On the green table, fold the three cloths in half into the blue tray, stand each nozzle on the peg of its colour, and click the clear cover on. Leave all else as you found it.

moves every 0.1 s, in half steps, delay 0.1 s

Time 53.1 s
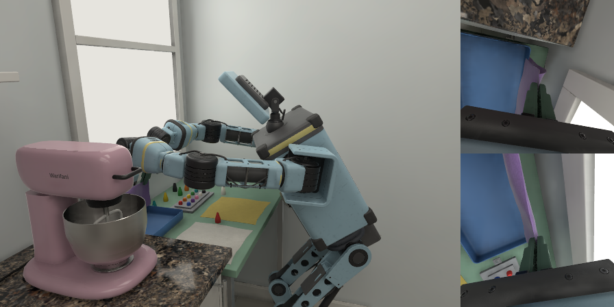C514 R404616582460591514415458530003e473573635 L388616537460591514415458531003e475577490

hold
hold
hold
hold
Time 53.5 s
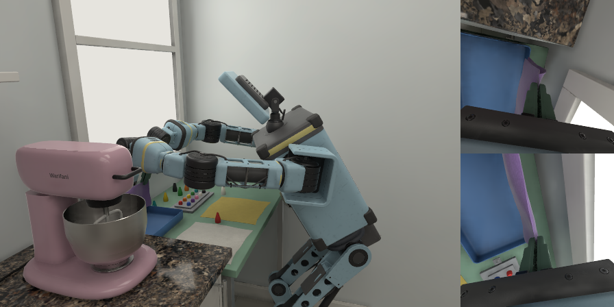C514 R404616582460591514415458530003e473573635 L388616537460591514415458531003e475577490

hold
hold
hold
hold
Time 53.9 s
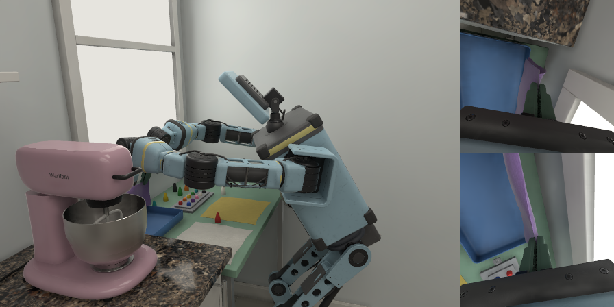C514 R404616582460591514415458530003e473573635 L388616537460591514415458530003e475577490

hold
hold
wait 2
R500506500 L500506500
R500514500 L499514498
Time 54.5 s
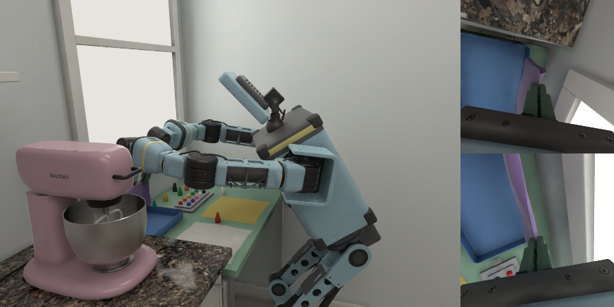C514 R404616582460591514415458530003e473573635 L388616537460591514415458530003e475577490

R499522498 L500522497
R499526496 L500528497e501508492
R499530496 L499532496e499506496
R500532497 L499532496e499512496
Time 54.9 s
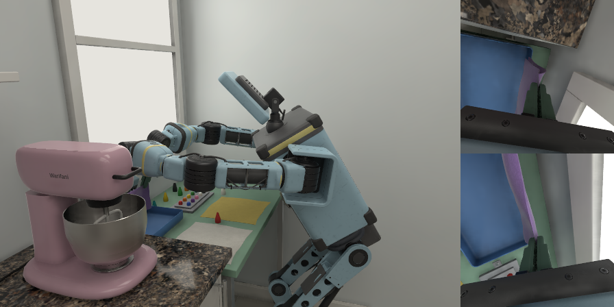C514 R404620582460591514415458530003e472575635 L388621537460591514415458531003e475578489

R502530496 L500528497
R509538496 L508538494
R513522493 L513522493
R517520493 L519522492
